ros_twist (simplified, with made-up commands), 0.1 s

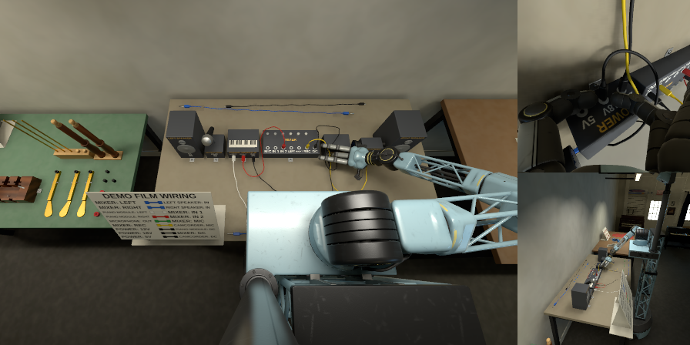R 496 -196 31, 36 53 -77, 2 82 57, 18, tips 0 -22 158, 30 124 157, 0 20 160, -30 120 161. Base. Head 0 69. Camera -4 203 1114, 36 0 -93, 0 -100 0

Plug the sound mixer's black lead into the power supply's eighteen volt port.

twist: {linear: {x: -0.003, y: 0.000, z: 0.001}, angular: {x: 0.00, y: 0.00, z: 0.00}}
gripper: {position: 0.019}
thumb: {thumb_x: 0.000, thumb_y: 0.000, thumb_z: 0.000}
index: {index_x: 0.000, index_y: 0.000, index_z: 0.000}
middle: {middle_x: 0.000, middle_y: 0.000, middle_z: 0.000}
ring: {ring_x: 0.000, ring_y: 0.000, ring_z: 0.000}
cmd_vel: {linear: {x: 0.000, y: 0.000}, angular: {z: 0.00}}
head: {pan: 0.00, tilt: 0.00}
